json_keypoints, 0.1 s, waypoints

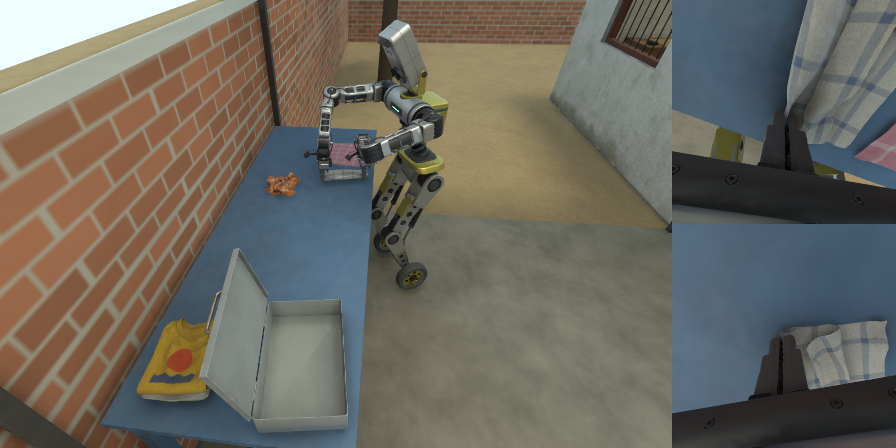R 473 -57 28, 6 -5 -100, -18 -98 4, 2. L 254 -14 28, -8 -3 -100, -19 -98 4, 2. Base. Camera 879 1426 1013, -23 -73 -65, -95 32 -1
{"right": {"points": [466.3, -50.8, 147.7, 475.2, -46.5, 27.6, 471.1, -67.9, 28.5]}, "left": {"points": [263.3, -10.4, 147.1, 252.1, -24.7, 28.0, 256.2, -3.0, 27.0]}, "base": [0.0, 0.0, 0.000]}

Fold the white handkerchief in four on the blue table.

{"right": {"points": [465.5, -57.2, 188.6, 474.2, -54.6, 68.5, 470.5, -74.2, 69.5]}, "left": {"points": [261.9, -17.6, 188.4, 250.5, -32.4, 69.3, 254.6, -11.4, 68.3]}, "base": [0.8, 0.0, 0.000]}
